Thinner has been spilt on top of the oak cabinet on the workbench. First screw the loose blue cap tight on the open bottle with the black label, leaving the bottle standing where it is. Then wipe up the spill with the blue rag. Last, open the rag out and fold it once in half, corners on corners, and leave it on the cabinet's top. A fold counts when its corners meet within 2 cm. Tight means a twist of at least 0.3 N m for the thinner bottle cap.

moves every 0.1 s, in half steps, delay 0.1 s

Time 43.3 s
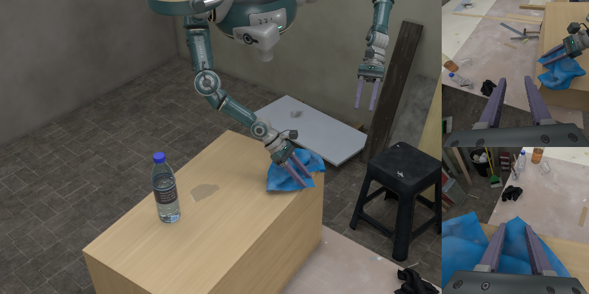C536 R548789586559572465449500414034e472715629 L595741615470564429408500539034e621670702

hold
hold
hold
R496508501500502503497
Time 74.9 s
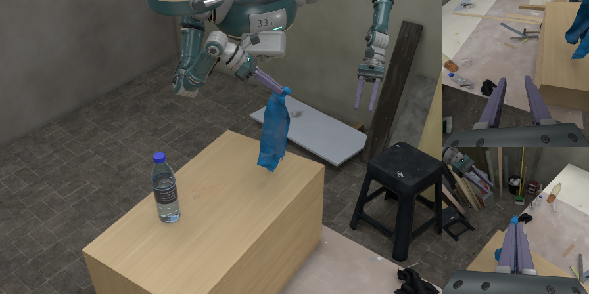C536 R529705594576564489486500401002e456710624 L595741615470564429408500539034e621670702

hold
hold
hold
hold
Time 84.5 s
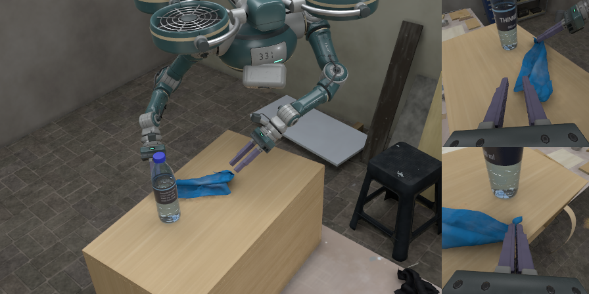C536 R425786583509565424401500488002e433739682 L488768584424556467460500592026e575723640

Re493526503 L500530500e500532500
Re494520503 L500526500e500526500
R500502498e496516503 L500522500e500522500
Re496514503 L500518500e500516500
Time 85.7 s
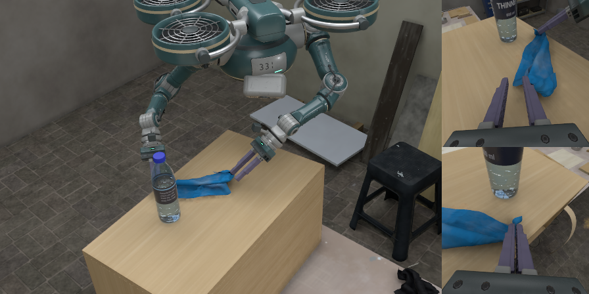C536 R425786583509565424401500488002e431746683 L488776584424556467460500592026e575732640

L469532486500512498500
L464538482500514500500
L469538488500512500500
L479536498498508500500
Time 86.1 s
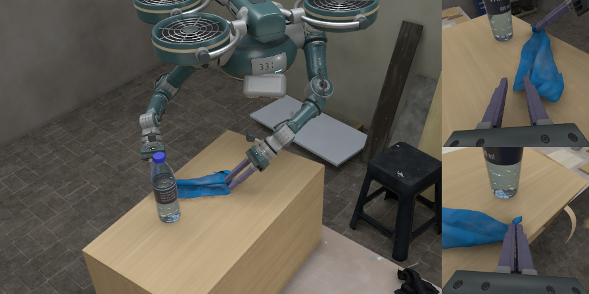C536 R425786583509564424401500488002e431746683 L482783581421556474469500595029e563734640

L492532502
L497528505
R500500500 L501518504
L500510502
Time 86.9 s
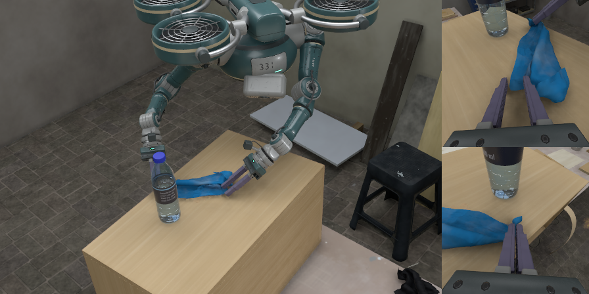C536 R425786583509564424401500488002e431746683 L480789582420556476471500596029e553736641

hold
L502504500498500498497
hold
L502504500500500498497
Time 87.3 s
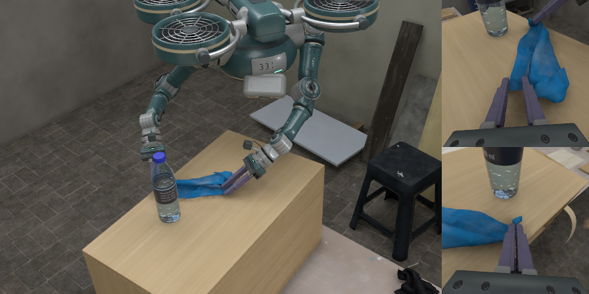C536 R425786583509564424401500488002e431746683 L479789582420555476471500596023e553736641

hold
L502504500500500498497
hold
L502504500500500498497
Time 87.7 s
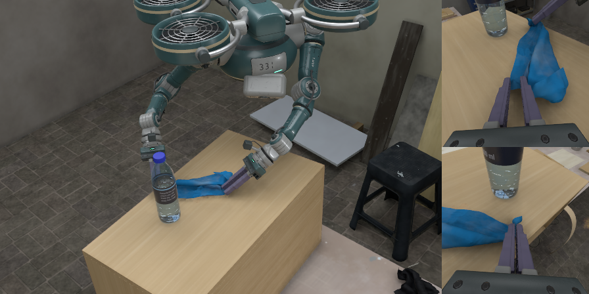C536 R425786583509564424401500488002e431746683 L479789582420556476471500596017e553736641

hold
L504504497500498498497
hold
L504504499498500498497
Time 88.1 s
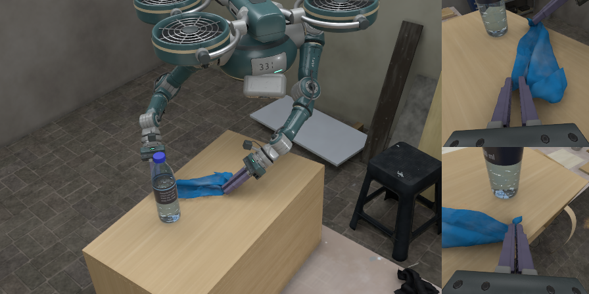C536 R425786583509564424401500488002e431746683 L479789582421556476471500596012e553736641

L502504500
L502504500500500498497
hold
hold
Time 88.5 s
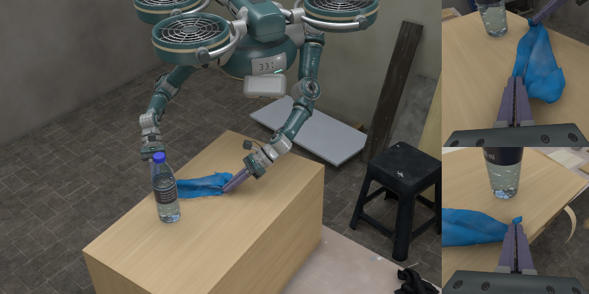C536 R425786583509564424401500488002e431746683 L479789582420556476471500596002e553736641

hold
L504502499500500498497
R500492500e500494502 L504496499e502494500
R500480500e500480502 L504484499e502482500
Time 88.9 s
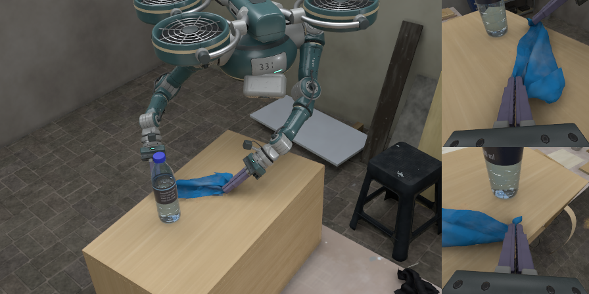C536 R425786583509565424401500488002e431746683 L480789582421556476471500596002e553736641

R500466500e500466500 L500468498500498500507e500466500
R500454500e500456500 L500454500e506458499
R500444500e498452500 L500444500500500500500e512454498
R500448500e498454502 L502446500e512456498
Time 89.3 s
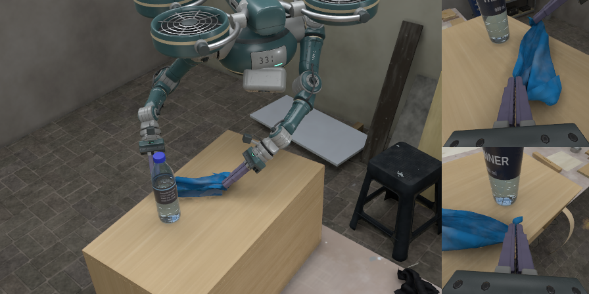C536 R425778583509564424401500488002e431740683 L480781582421556475471500596002e553730641

R500454500e500456500 L500452500e506458499
R500460500e502458500 L500460500e498458500
R500460500e502458500 L500460500e498458500
R500458500e500458500 L500458502e500458500
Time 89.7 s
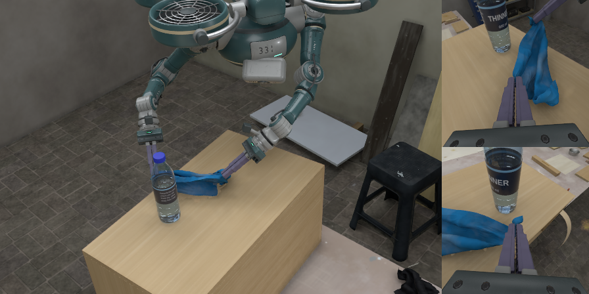C536 R425769583509565424401500488002e431731683 L480772581421556476471500596002e555721641

R500458500e500456500 L500458500e500456500
R500460500e500458500 L500460500e498458500
R500458500e500458500 L500456500e500458500
R500456500e500456500 L500456500e500458500
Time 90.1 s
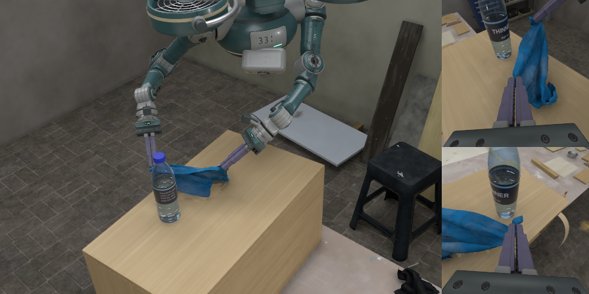C536 R425760583509565424401500488002e431722683 L480763581421556476471500596002e555712641

R500458500e500458500 L500460500e500458500
R500460500e500460500 L500460502e500460500
R500464500e502460500 L500464500e494460501
R500474500e504464499 L500474500e486462503
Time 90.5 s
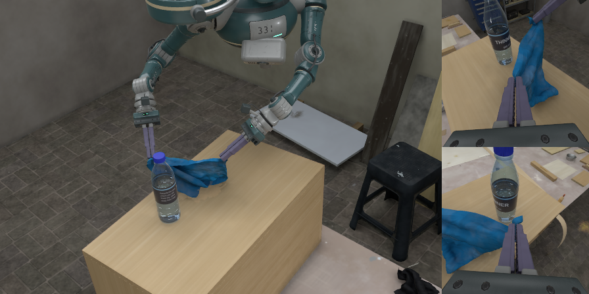C536 R425751583509565424401500488002e431713683 L480754582421556476471500596002e555703641

hold
hold
hold
hold
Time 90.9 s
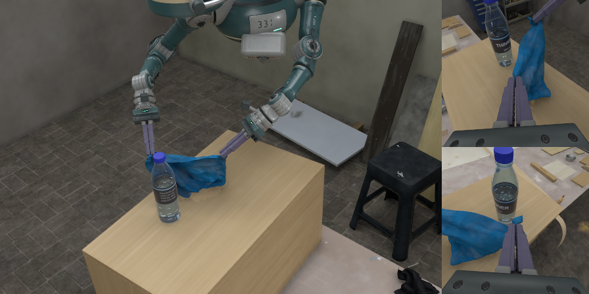C536 R425749583509564424401500488002e431709683 L480752582421556476471500596002e553698641

hold
hold
R512490500500488500500 L510494498501488496500
R527482501498474500500 L516486501504476491500
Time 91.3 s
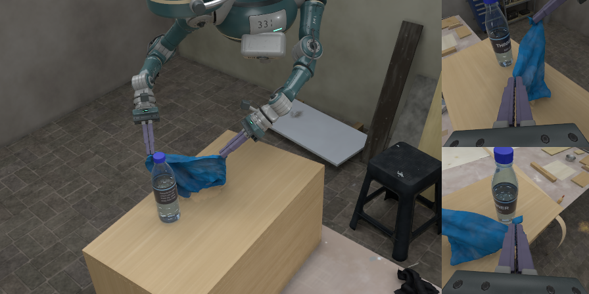C536 R426749583510564424401500487002e431709683 L480752581421556475470500595002e553698641

R547470503498466500500 L525476512504476491500e579484487
R566460504500466500500 L536468516505478495500e575478490
R580450503500464500500 L548458517506480497500e575480498
R590446503500462500500 L557450520505480495500
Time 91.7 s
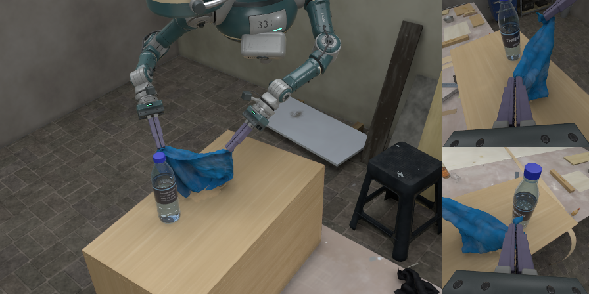C536 R436742584526564428406500465002e426704683 L486747583430562464455501589002e568696639

R598444500500462498500 L563442521503482495500
R602448493500462498500 L567444520502484498500
R604452482500464498500 L571446521502486500500
R604460470500470500500 L573450521502486500500
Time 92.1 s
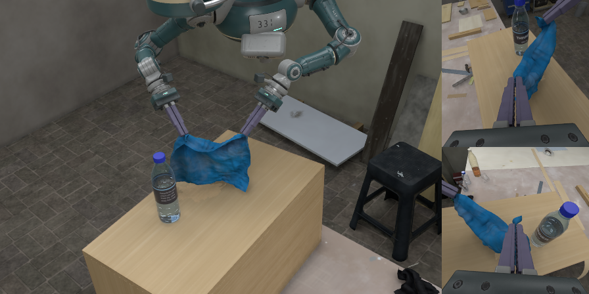C536 R456731583545564438419500442002e421701677 L500736587437564457444501583002e583693642

R602468460500476500500 L575456520502486500500
R601474452500482498500 L577462520502484500500
R597478451500490498500 L579468518502484500500e560476535
R588482451e507480399 L574474516504484497500
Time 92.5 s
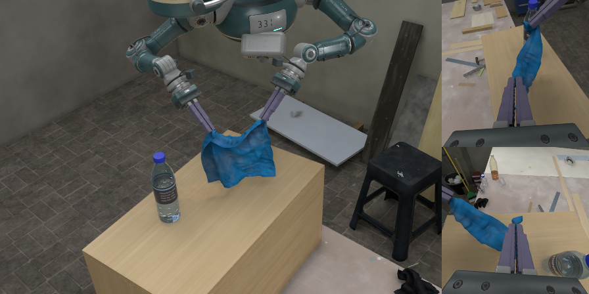C536 R478725575554565446429500429002e417699657 L515727592442564450435500576002e597690648

R578484452500504498500e522488410 L570478515506484497500
R580484450500506498500 L572480515507482495500
R586484451500508498500 L576482514509482492500
R592484448498508500500 L576482516511480492500
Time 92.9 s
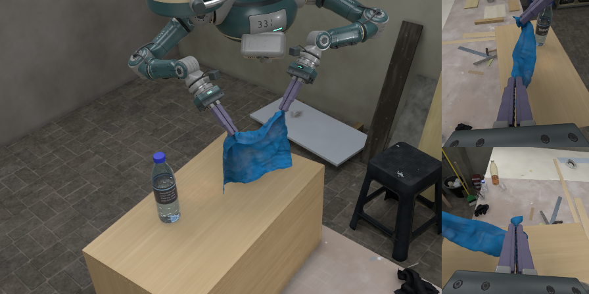C536 R494722565553565445428500431002e422697638 L531722595450568446427500568002e607685655

R594482447498508500500 L574482514512480490500
R581482456500508498500 L559486511512480490500
R559488470500508498500 L540490507513482491500
R532494484 L519496504509486494500
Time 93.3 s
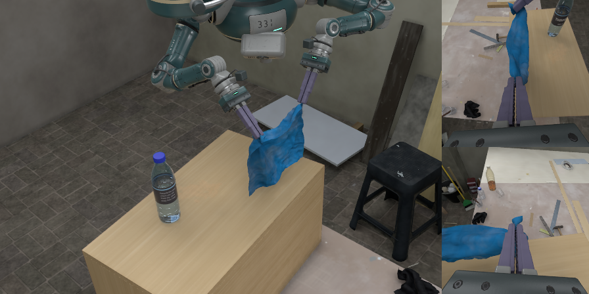C536 R511719556550564442424500435002e441703623 L544719598462575446418500557002e613679661

R515498493
hold
L500500500
hold
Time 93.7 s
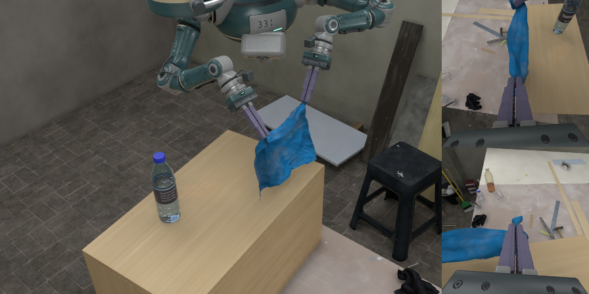C536 R514718554549564441423500436002e445704621 L546719598466577446415500553002e613678660

hold
hold
hold
hold
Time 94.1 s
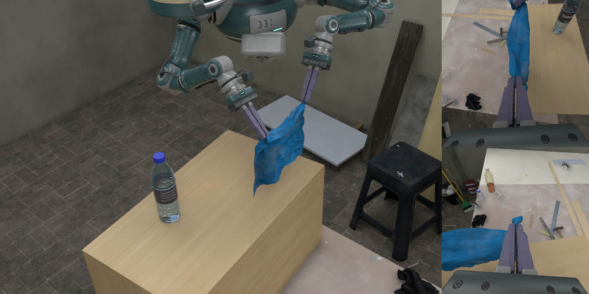C536 R514718554549564441423500436002e445704621 L546719598466577446415500553002e613678660

hold
hold
E508495
E529482
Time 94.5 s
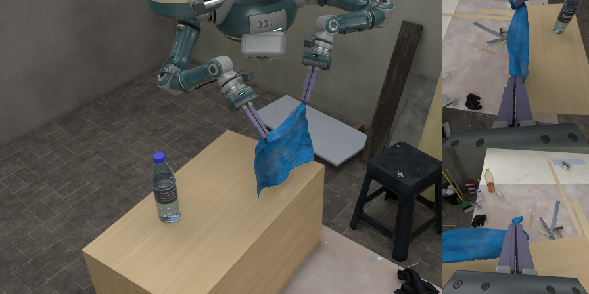C536 R514718554549564441423500436002e445704621 L546719598466577446415500553002e613678660

E552467
E564460
E553467
hold
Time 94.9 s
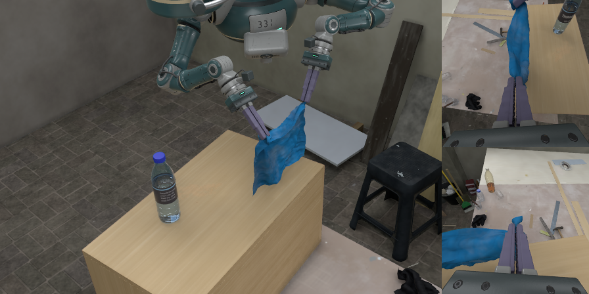C536 R514718554549564441423500436002e445704621 L546719598466577446415500553002e613678660

hold
hold
hold
hold
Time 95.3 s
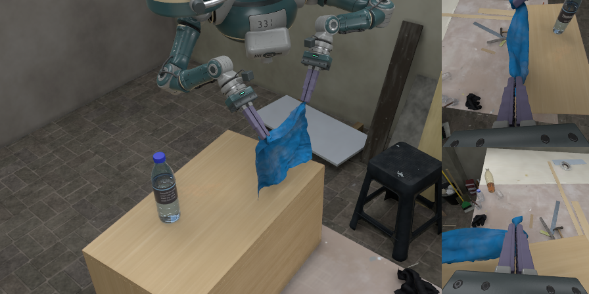C536 R514718554549564441423500436002e445704621 L546719598466577446415500553002e613678660

hold
hold
R498500498
R496500496 L504500504
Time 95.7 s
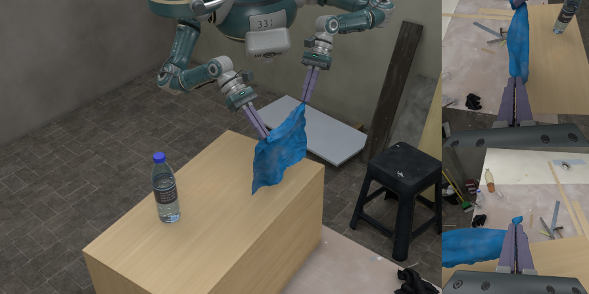C536 R514718554549564441423500436002e445704621 L546719598466577446415500553002e613678660

R493498493 L505500509
R493500491 L507500509
R493500491 L507500509
R493500491 L507500509
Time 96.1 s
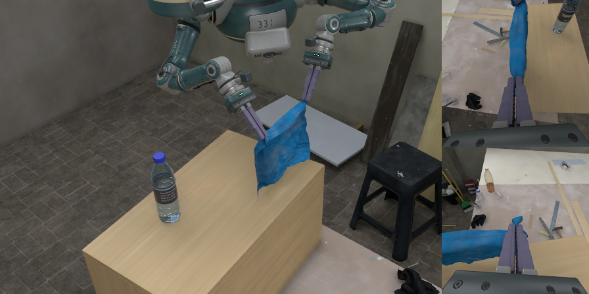C536 R513718553549564441423500436002e445704621 L547719600466577446415500553002e614678662

R493500491 L505500509
R493500489 L505500509
R495500491 L507502509
R496500496
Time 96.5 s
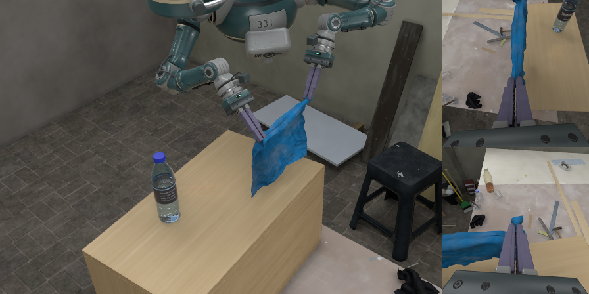C536 R511718551549564441423500436002e444703620 L548718601466577446415500553002e615678664

R500500500 L500500500
hold
hold
L500500500
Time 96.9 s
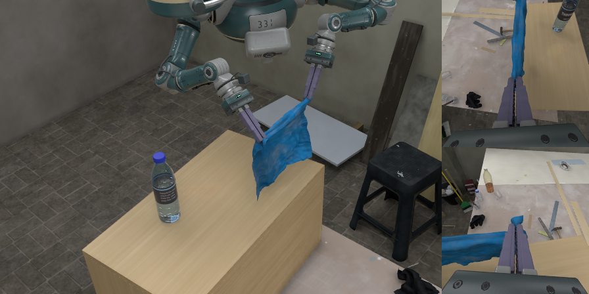C536 R511718551549564441423500436002e444703620 L548719601466577446415500553002e615678664

hold
hold
hold
hold
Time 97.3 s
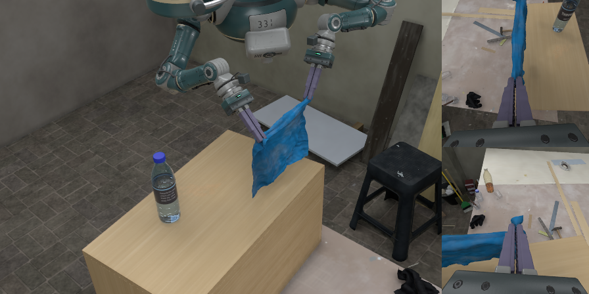C536 R511718551549564441423500436002e444703620 L548719601466577446415500553002e615678664

hold
hold
hold
hold
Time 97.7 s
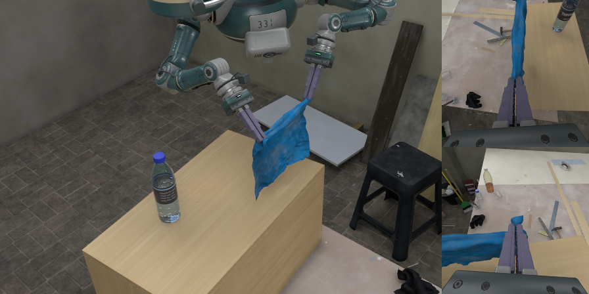C536 R511718551549564441423500436002e444703620 L548719601466577446415500553002e615678664

hold
hold
hold
hold
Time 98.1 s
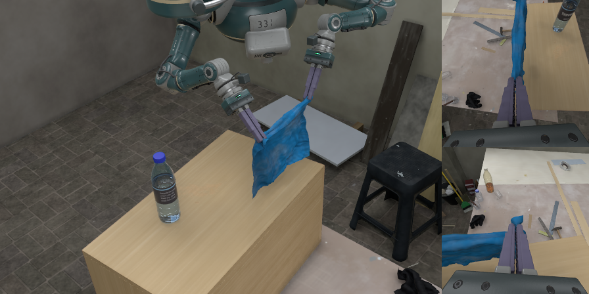C536 R511718551549564441423500436002e444703620 L548719601466577446415500553002e615678664

hold
hold
hold
hold
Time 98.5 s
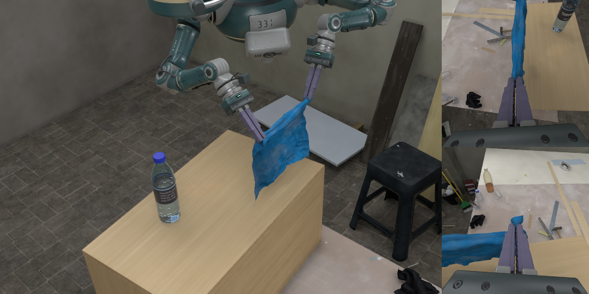C536 R511718551549564441423500436002e444703620 L548719601466577446415500553002e615678664

hold
R500502500e500494504 L500502500e500496502
Re499488508 Le500490504
Re499482512 Le499486506
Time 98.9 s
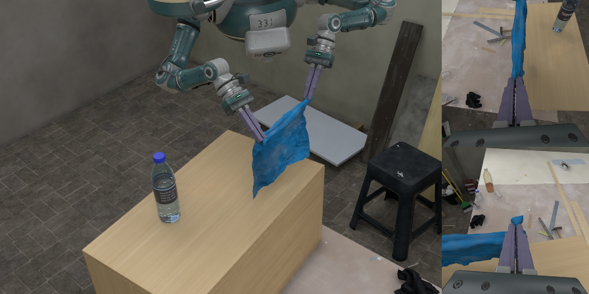C536 R511718551549564441423500436002e444703620 L548719601466577446415500553002e615677664

Re499478512 Le497484506
Re499476512 Le497482506
R498500500e499476512 Le497482506
Re499482508 L502500500e498486504
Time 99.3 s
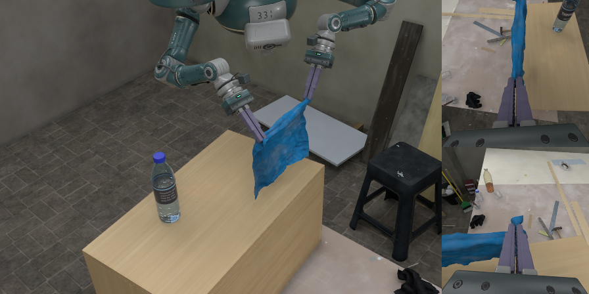C536 R511718551549564441423500436002e444698623 L548719601466577446415500553002e614674665

Re502488504 L502498500e500490504
hold
hold
hold
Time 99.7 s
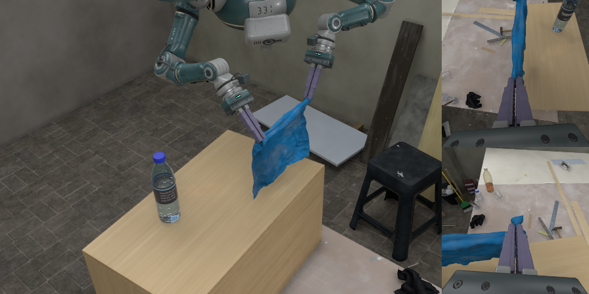C536 R511718551549564441423500436002e444696624 L548719601466577446415500553002e614672666

hold
E497500
E479502
E450504
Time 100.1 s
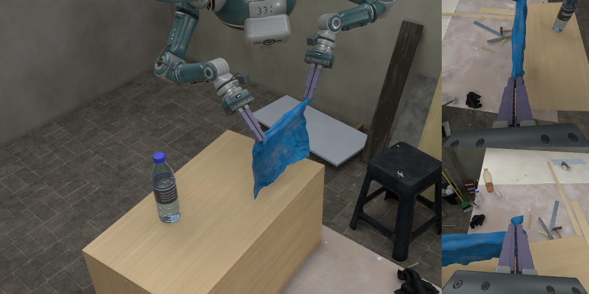C536 R511718551549564441423500436002e444696624 L548719601466577446415500553002e614672666

E420506
E405507
E411506
E437504
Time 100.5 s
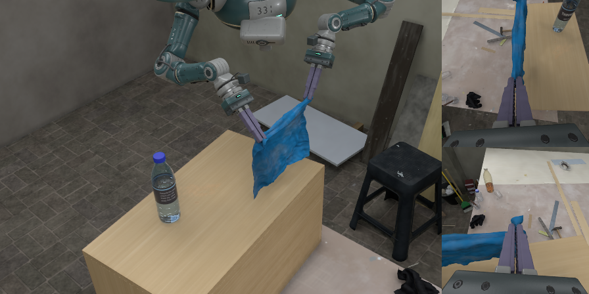C536 R511718551549564441423500436002e444696624 L548719601466577446415500553002e614672666

hold
hold
hold
hold
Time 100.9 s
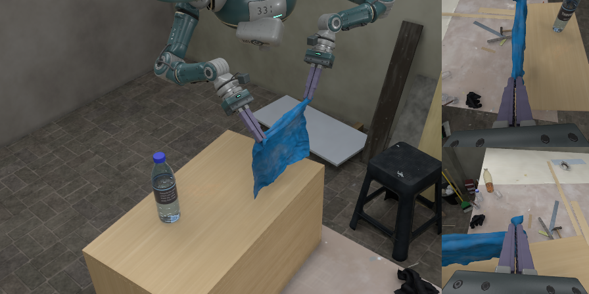C536 R511718551549564441423500436002e444696624 L548719601466577446415500553002e614672666

hold
hold
R493512505501502502500 L493512505493508505500
R486528513503504503500 L483528511486514508500
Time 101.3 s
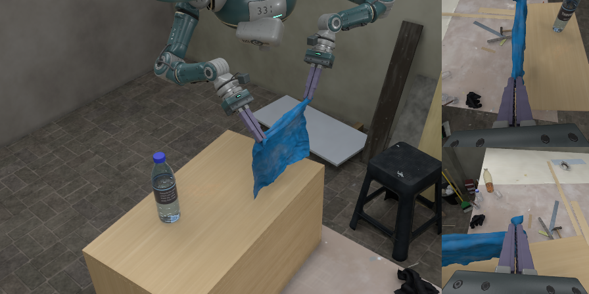C536 R511718551549564441423500436002e444696624 L548719601466577446416500554002e614672666

R475548523503504503500 L472548521483518511500
R467564529503504503500 L463562526484520513500
R462572533503502503500 L459570530486520513500
R460572534504502505500 L458570533486518513500
